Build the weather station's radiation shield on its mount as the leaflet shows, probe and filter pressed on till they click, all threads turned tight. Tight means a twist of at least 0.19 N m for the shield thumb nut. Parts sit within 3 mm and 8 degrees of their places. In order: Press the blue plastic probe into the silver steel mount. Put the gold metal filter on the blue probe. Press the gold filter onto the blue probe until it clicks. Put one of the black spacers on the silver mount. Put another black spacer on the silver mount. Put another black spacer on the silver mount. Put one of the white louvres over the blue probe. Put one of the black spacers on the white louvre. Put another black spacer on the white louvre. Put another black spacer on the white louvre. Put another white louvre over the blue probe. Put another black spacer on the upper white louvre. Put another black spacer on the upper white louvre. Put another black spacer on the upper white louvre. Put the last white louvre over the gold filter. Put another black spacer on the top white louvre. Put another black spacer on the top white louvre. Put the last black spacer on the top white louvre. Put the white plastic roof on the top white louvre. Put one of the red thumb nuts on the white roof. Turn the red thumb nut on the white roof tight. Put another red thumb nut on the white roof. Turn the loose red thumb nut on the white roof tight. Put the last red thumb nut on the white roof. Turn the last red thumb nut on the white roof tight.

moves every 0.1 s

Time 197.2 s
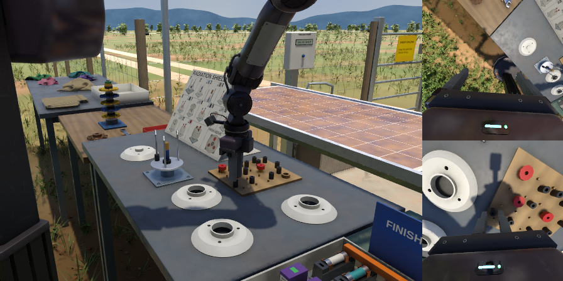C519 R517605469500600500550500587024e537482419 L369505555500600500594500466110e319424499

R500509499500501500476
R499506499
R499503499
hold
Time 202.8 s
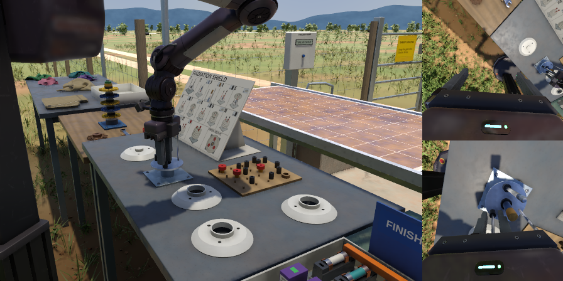C519 R466597482500600500551500586024e524488458 L369505555500600500594500466110e319424499

hold
hold
hold
R500489499
R500476499
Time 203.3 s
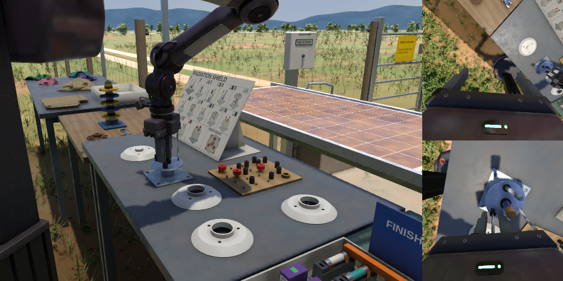C519 R466594482500600500551500586024e525487458 L369505555500600500594500466110e319424499

R500459499
R501447499e507471495
R503451499499499500500
R508463501499498500500
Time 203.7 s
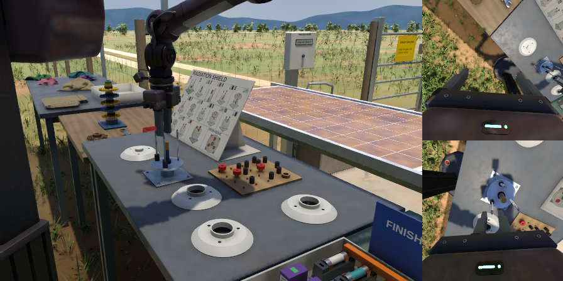C519 R467574482500600500550500587024e528476455 L368505555500600500594500466110e319424499

R524479507500495500500
R542493513500491500500
R554506516500488500500
R559514517500487500500
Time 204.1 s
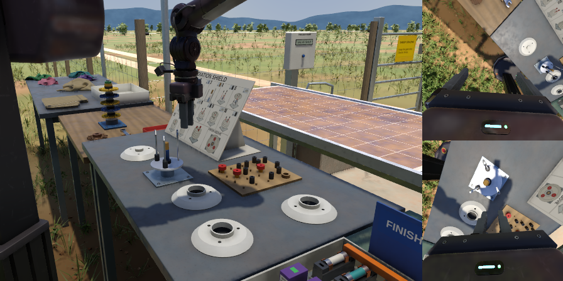C519 R486572489500600500537500593024e533473443 L369505555500600500594500466110e319424499

R557522517500487500500e505500485
R554528517500487500500
R551533517501488499500
R546537514501489499500
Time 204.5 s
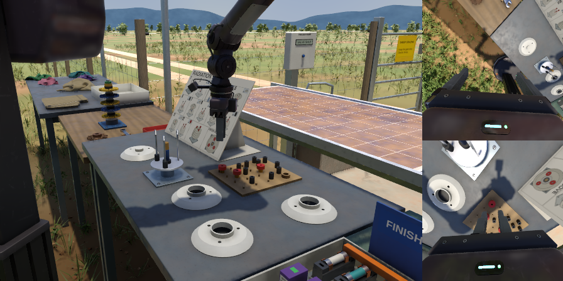C519 R510586496500600500519500598024e535475439 L369505555500600500594500466110e319424499

R539537512500491500500
R531535509500493500500
R518529505501495499500
R507522502
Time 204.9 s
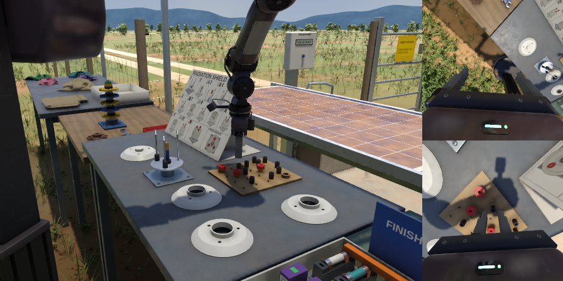C519 R522600500500600500510500600024e533481444 L369505555500600500594500466110e319424499

R502512500
hold
hold
hold
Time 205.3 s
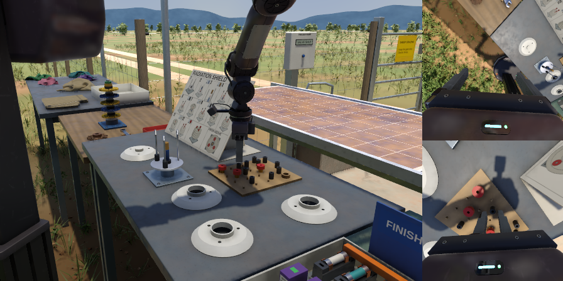C519 R522602500500600500510500600024e532483445 L369505555500600500594500466110e319424499

R499504499
R499508499
R499509499
R499508499500499500476
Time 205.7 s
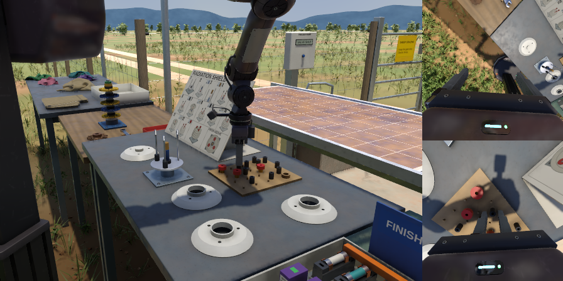C519 R522606500500600500509500600024e531484446 L369505555500600500594500466110e319424499

R499506499
R500503499
hold
hold
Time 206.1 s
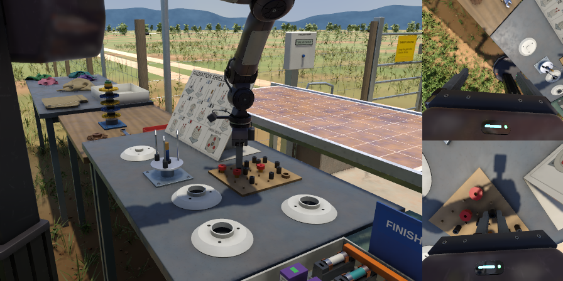C519 R522607500500600500509500600014e531485447 L369505555500600500594500466110e319424499

R499499499
hold
hold
hold
R499491499
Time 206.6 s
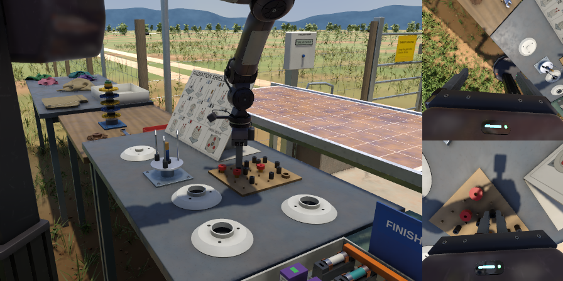C519 R522607500500600500509500600014e531485447 L369505555500600500594500466110e319424499

R498480499
R491467498
R481457497
R471454497
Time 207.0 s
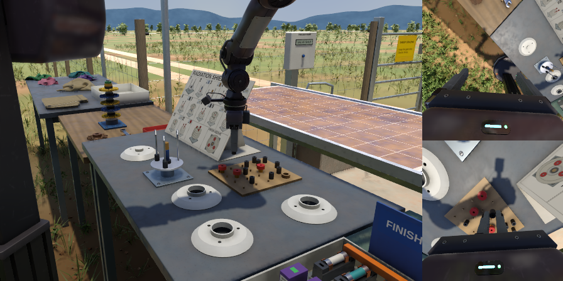C519 R516591500500600501509499600014e534479442 L369505555500600500594500466110e319424499

R462456496
R457460496e499484506
R454463495
R451468495
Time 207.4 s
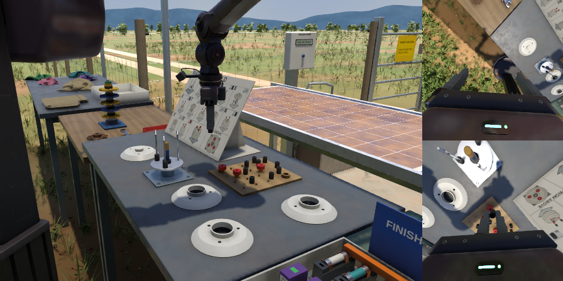C519 R497574498501600501509499600014e534472442 L369505555500600500594500466110e319424499

R450474495
R450485495
R454496495
R469506496e488503523
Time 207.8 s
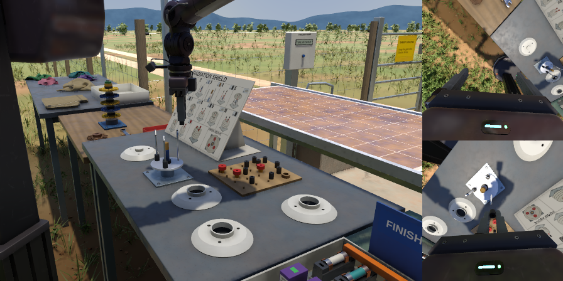C519 R476569496501600500509500600014e529472452 L368505555500600500594500466110e319424499

R486511497
R496508498
hold
hold
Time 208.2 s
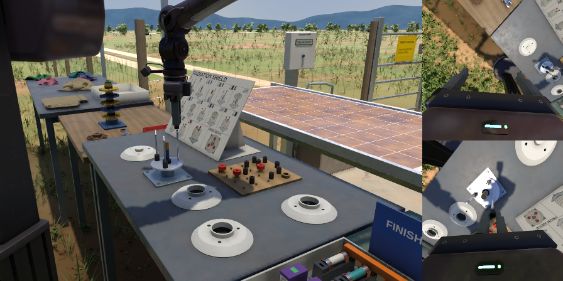C519 R474572496500600500509500600014e528473455 L369505555500600500594500466110e319424499

hold
R500500499
R500501499
R500502499
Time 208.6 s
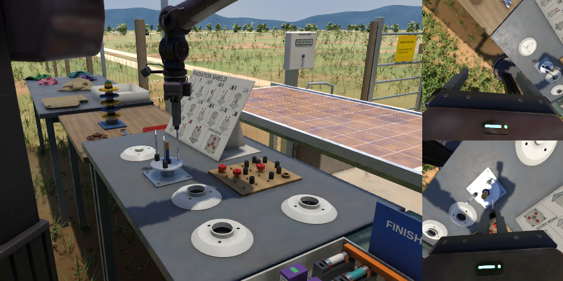C519 R474573496500600500509500600014e528473455 L368505555500600500594500466110e319424499

hold
R501501499
R501501499
R500502499
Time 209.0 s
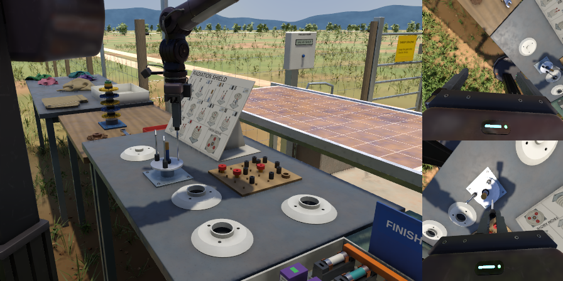C519 R475573496500600500509500600014e528473455 L369505555500600500594500466110e319424499

R500503499
hold
hold
hold
R500508498
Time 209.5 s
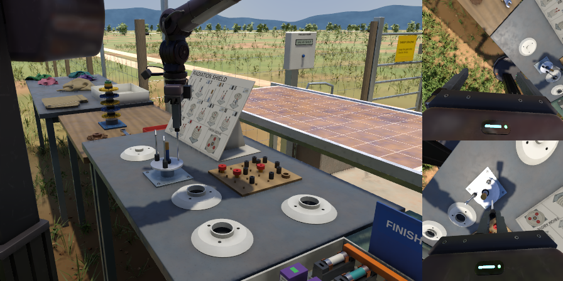C519 R475574496500600500509500600014e527474456 L369505555500600500594500466110e319424499

R500517498
R500526499
R500531499
R500533499
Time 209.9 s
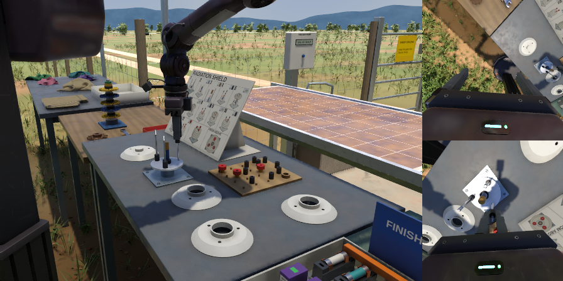C519 R475585496500600500509500600014e526480457 L369505555500600500594500466110e319424499

R500532499e493514508
R500524499
R500515498500500500510
R500508498
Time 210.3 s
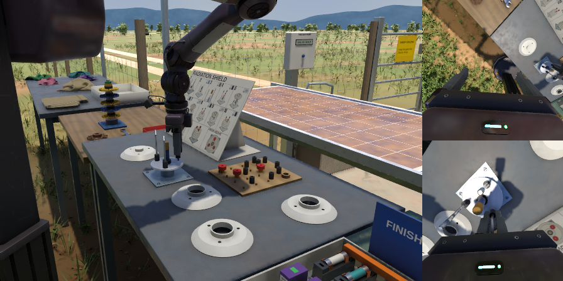C519 R474596496500600500509500600014e524485460 L369505555500600500594500466110e319424499

R500503499
hold
R500500499
hold
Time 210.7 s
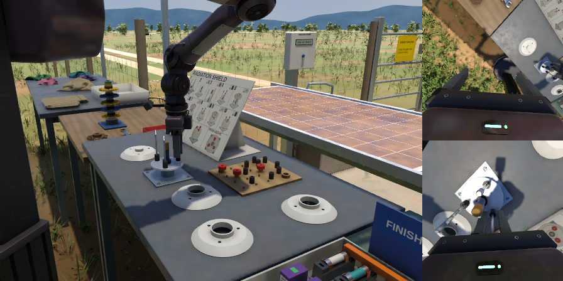C519 R474597496500600500509500600024e523485460 L369505555500600500594500466110e319424499

hold
R500499499
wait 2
R500491499
R500480499
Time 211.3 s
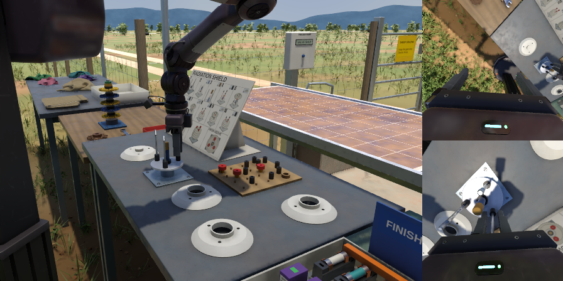C519 R474595496500600500509500600024e524485460 L369505555500600500594500466110e319424499

R500464499
R500453499
R501453498500501500500
R502461495500502500500e506480492
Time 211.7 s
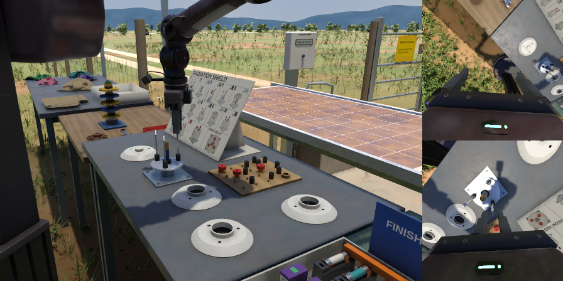C519 R475576496500600500510500600024e527476456 L368505555500600500594500466110e319424499

R506474484500509500500e509486485
R511487471500518500539
R516499459500525500500
R519508450500530501500
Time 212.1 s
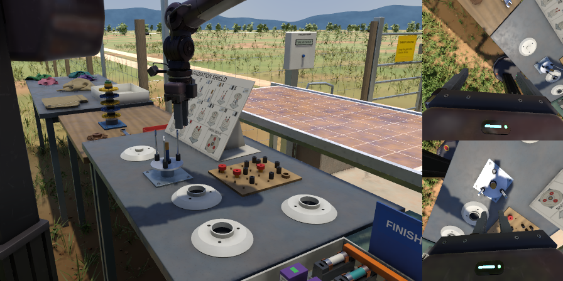C519 R480572482500600500539500592033e533473444 L368505556500600500594500466110e319424499

R520519449500531501500
R518528453499529500500
R515537460499524500500
R512543468500520500500
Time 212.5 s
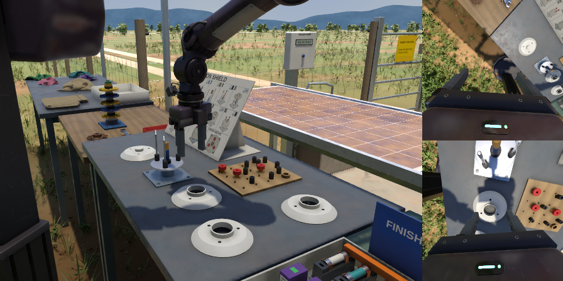C519 R488586463500600500573500568063e537479423 L369505555500600500594500466110e319424499

R509543476500515500500
R506538483500510499500
R503529490500506499500
R501520495501503500500
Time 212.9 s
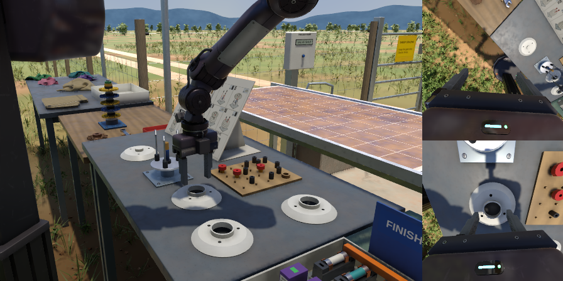C519 R490601457500600500582500557063e537484419 L369505555500600500594500466110e319424499

R500510498
hold
hold
R499499499
hold
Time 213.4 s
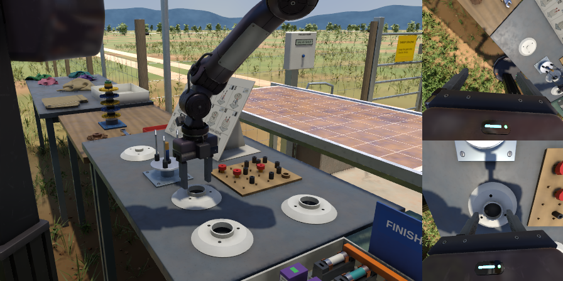C519 R490603456500600500582500557063e537485420 L369505555500600500594500466110e319424499

R500503499500499500500
R500508499500498500500
R499510499500498500500
R499510500
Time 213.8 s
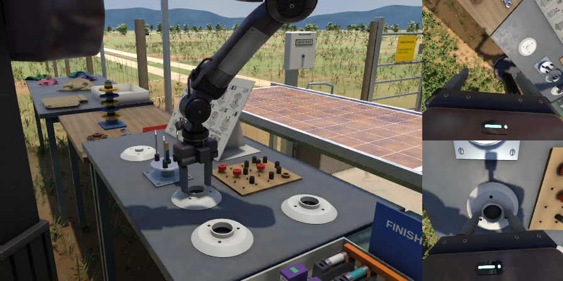C519 R490606456500600500581500559063e536487421 L369505555500600500594500466110e319424499

R499509499500499500483
R500505499
hold
R499500499
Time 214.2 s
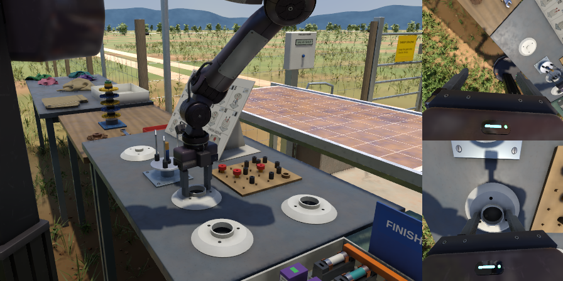C519 R490608456500600500581500559053e536488422 L369505555500600500594500466110e319424499

hold
hold
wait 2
R500490499
R500477499
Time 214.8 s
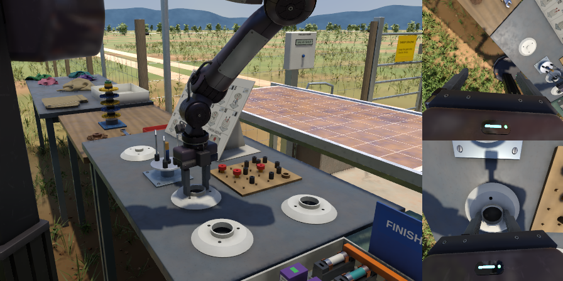C519 R490607456500600500580500559050e536487422 L369505555500600500594500466110e319424499

R499460502
R496446504500499500500
R493440508500497500500
R490441513499495500500
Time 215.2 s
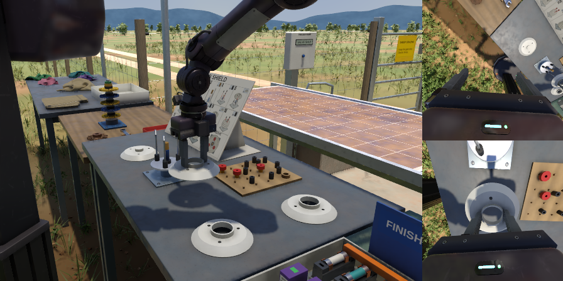C519 R488585459499600501579500561050e537480414 L369505555500600500594500466110e319424499

R482450525499491500500e500489534
R474462538499487499500e497491561
R468477547500484499500e489490574
R464490550500483500500e480487576
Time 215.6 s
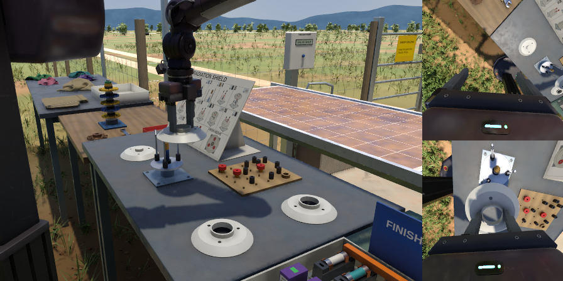C519 R478568474500600500567500575050e536476436 L369505555500600500594500466110e320424499

R468501545500484500500e476491564
R473507536501487500500
R482513521501492500500
R492516508501496501500
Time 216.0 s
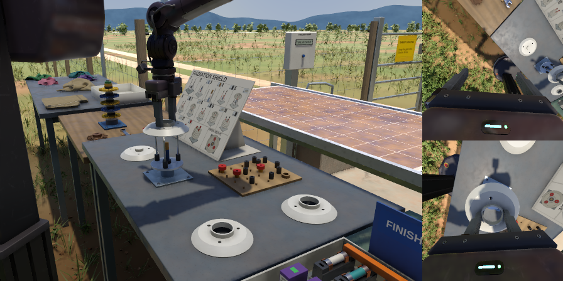C519 R467571491501600500551500586050e526475458 L368505556500600500594500466110e319424499

R499511502
R502503500500500500500
hold
hold
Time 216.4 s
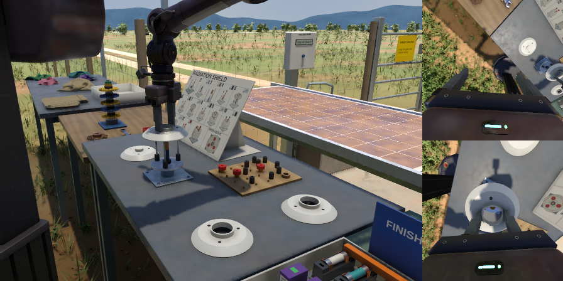C519 R466574491500600500550500587050e525476459 L369505555500600500594500466110e319424499

R500500499
R500501499
R500502499
hold
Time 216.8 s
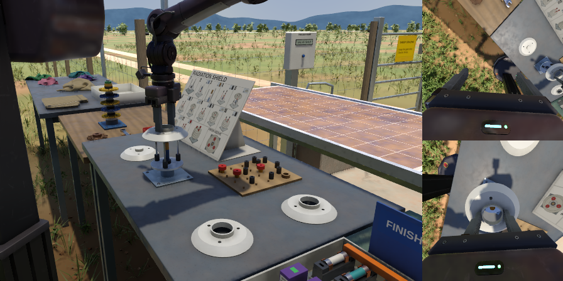C519 R466575492500600500550500587050e525477459 L368505555500600500594500466110e319424499

R501501499
R500501499
R500502498
R500503498
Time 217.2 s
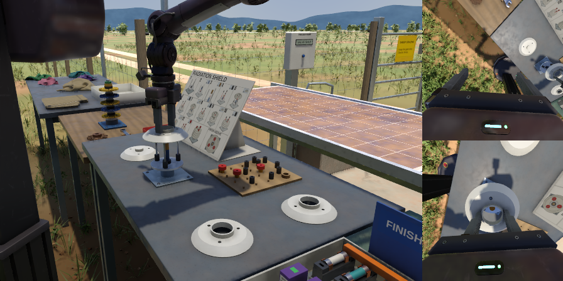C519 R466576492500600500550500587050e525477459 L369505555500600500594500466110e319424499

hold
hold
hold
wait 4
R501509499
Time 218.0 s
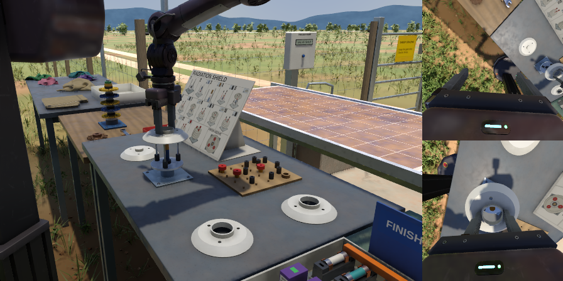C519 R466577492500600500550500587050e525478459 L368505555500600500594500466110e319424499

R501521498
R500531498
R500535499
R500530499e494514505
